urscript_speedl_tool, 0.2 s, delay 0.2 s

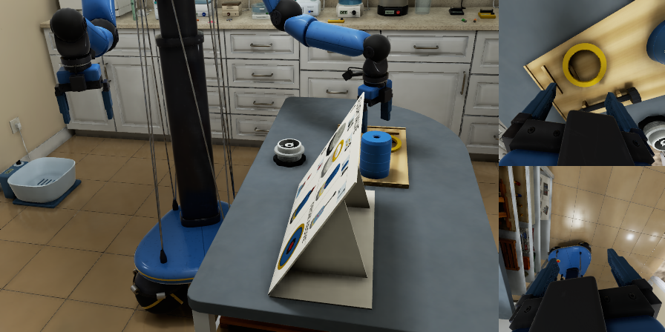R -425 454 1162, 0 100 0, -99 0 -14, 94. L 335 593 1354, 5 100 6, -78 8 -63, 94. Base. Camera 669, -2 47 88, 100 5 0

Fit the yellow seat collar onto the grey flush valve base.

speedl(in_tool([0.000, 0.000, 0.000, 0.00, 0.00, 0.00]), a=5) # right
rq_move(0) # right
speedl(in_tool([0.000, 0.000, 0.000, 0.00, 0.00, 0.00]), a=5) # left
rq_move(0) # left
set_base([0.000, 0.000, 0.00])
